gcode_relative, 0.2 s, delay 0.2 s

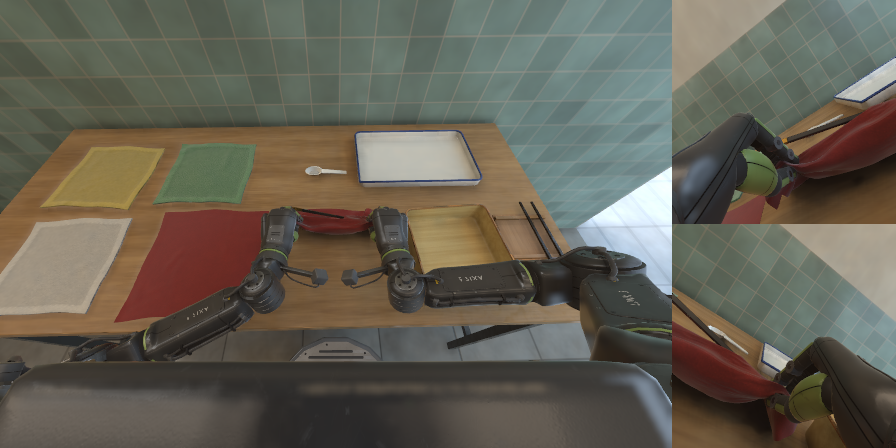R 438 -96 61, 65 9 -75, 76 1 65, 1, tips 20 31 126, 25 49 125, 4 45 123, -10 43 56, -22 42 51. L 437 101 62, 64 -9 -76, -77 0 -64, 0, tips 15 -38 124, 25 -49 125, 4 -48 125, -10 -43 56, -22 -42 51. Base. Head 0 57. Camera 91 0 585, 54 0 -84, 0 -100 0

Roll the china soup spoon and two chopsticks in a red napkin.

T1 G91 G1 X-6.7 Y0.9 Z-5.0 A0.0 B-0.9 C0.0 S0.5
T2 G91 G1 X-6.5 Y0.1 Z-4.9 A0.5 B-0.4 C0.0 S0.5
